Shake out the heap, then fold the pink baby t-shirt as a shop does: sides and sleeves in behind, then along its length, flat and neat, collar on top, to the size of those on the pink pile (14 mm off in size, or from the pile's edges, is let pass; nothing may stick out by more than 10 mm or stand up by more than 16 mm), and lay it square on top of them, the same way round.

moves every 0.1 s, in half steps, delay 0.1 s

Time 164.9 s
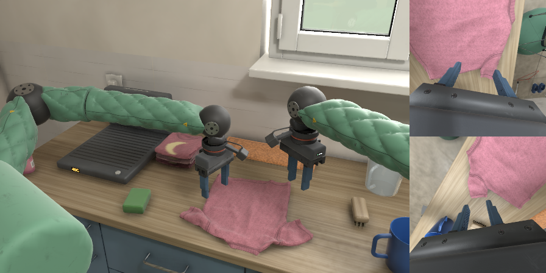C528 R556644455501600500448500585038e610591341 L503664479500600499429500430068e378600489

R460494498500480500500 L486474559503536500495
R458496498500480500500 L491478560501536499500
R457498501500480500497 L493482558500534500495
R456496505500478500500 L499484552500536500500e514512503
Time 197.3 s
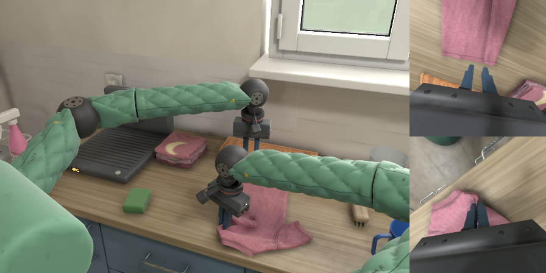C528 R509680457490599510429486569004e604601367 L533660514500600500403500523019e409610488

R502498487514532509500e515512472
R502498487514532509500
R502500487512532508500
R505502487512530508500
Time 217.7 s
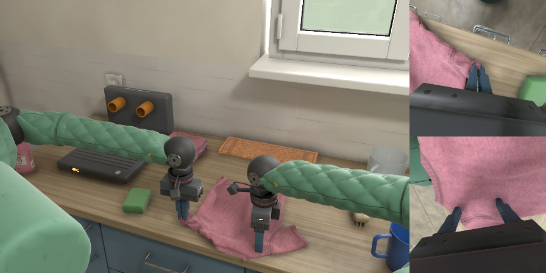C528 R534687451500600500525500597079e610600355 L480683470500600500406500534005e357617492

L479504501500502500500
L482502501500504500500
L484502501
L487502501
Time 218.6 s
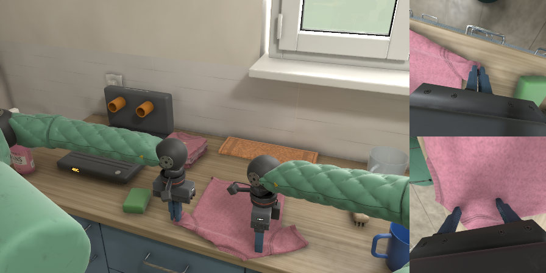C528 R534687451500600500525500597079e610600355 L475685470500600500407500536005e351619491

L499500499500500500507
hold
L499500499500500500506
L499500499
hold
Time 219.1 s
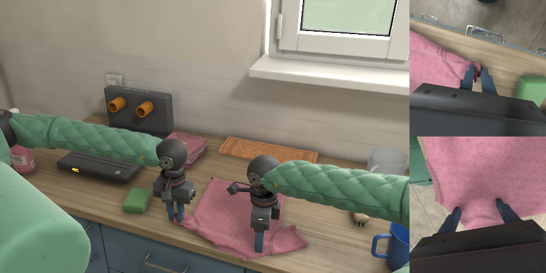C528 R534687451500600500525500597079e610600355 L475685470500600500407500536018e351619491

hold
hold
L484500504
L473500509
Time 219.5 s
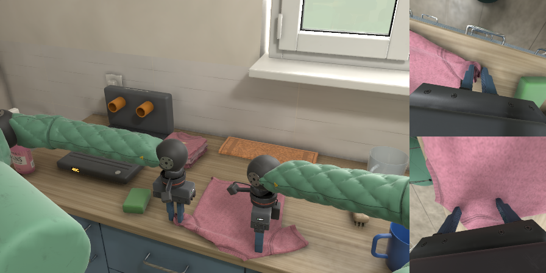C528 R534687451500600500525500597079e610600355 L475685470500600500407500536018e351620491

L467500511e470504495
L470496512501500499503
L480478508
L491460505500500500506
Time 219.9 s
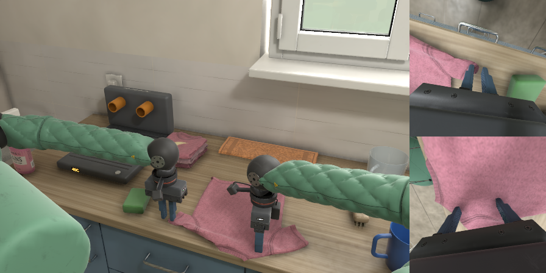C528 R534687451500600500525500597079e610600355 L469685473501600500407501536021e345619490

L498452504500496500500
L503452503500492500503
L508456500500486500500
L517460498500482500503
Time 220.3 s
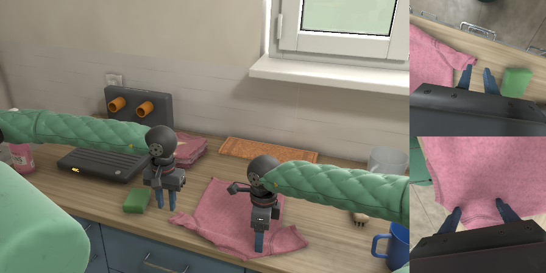C528 R534687451500600500525500597079e610600355 L469676474501600500406501533027e343616489

L526464493500480500500e538478503
L534464490500480500504e547474503
Re495502513 L543468488500480500500
L547472486500480500500
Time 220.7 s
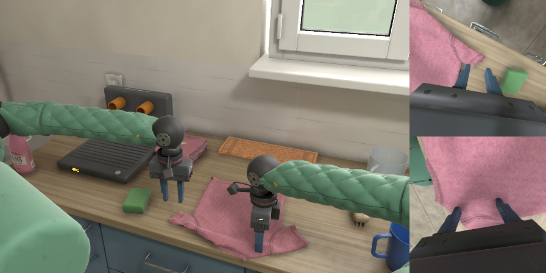C528 R534687451500600500525500597079e610600355 L475669473500600500402500519034e349611489

L540478487500484500500
L529486490500488500500
L514492495
hold
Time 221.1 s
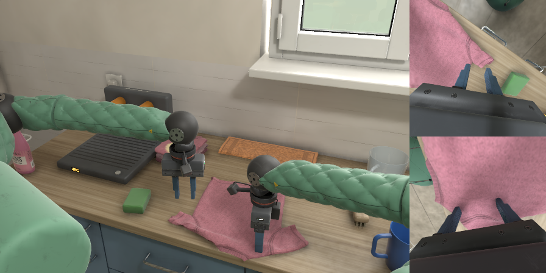C528 R534687451500600500525500597079e609600355 L483665471500600500400500508034e358607489

L499498499
hold
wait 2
L491500502500506500500
L486502505500514500497
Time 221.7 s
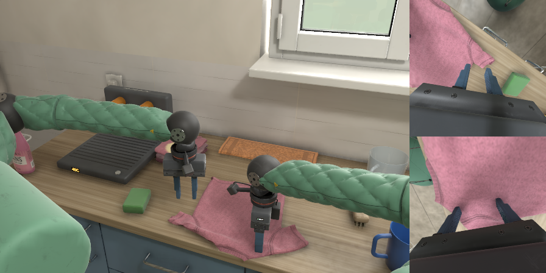C528 R534687451500600500525500597079e609600355 L483665470500600500400500508034e359607490

L478508509500524500500
L474514510500530500500
L473520512500532500497
L471526513500532500494e477526502
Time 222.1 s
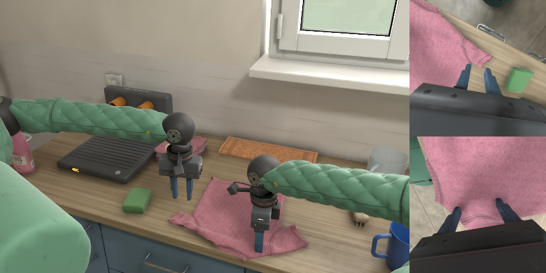C528 R534687451500600500525500597079e609600355 L480667472500600500403500523031e355610490

L473530512500532500500e477526502
L473532512500532500500e480530502
L474540513500532500500e480532502
L477544513500530500500e481538504
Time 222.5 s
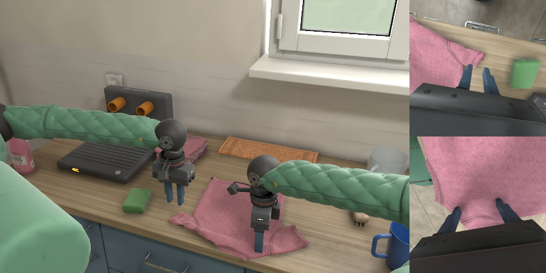C528 R534687451500600500525500597079e609600355 L474674475500600500411500546025e349615490

L481540509500524500500e487534504
L486530508501518499497
L491516502
hold
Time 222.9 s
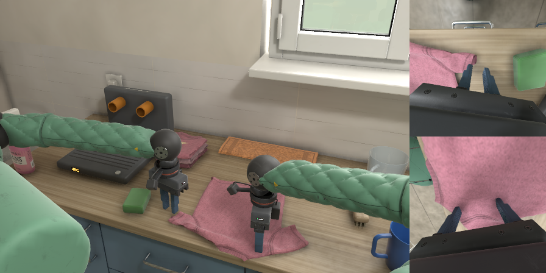C528 R534687451500600500525500597079e609600355 L470682478500600500421501561025e345620490

hold
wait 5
L501498499
hold
hold
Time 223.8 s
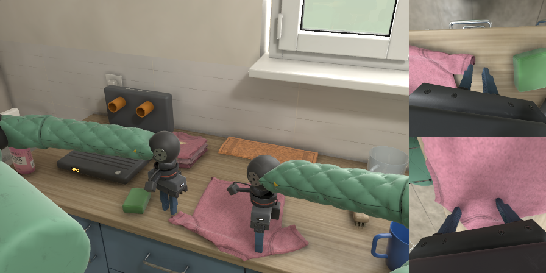C528 R534687451500600500525500597079e609600355 L470683478501600500421500562022e344621490

hold
L497500497
L494502497
L493506495
L494508497
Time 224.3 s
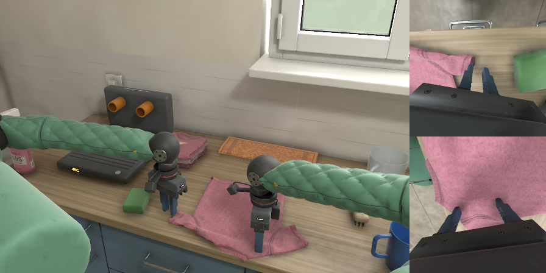C528 R534687451500600500525500597079e609600355 L470684478501600500421500562022e344621490

L497510497
L499512499
L499510499
L499506499
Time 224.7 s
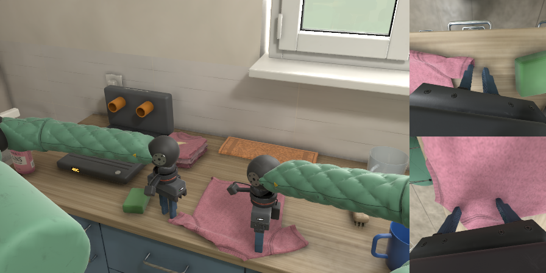C528 R534687451500600500525500597079e609600355 L469687477501600500421500562022e344622490

L499504499
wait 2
L496504496501498501500
L495504494501494501500
L491504490500488500500
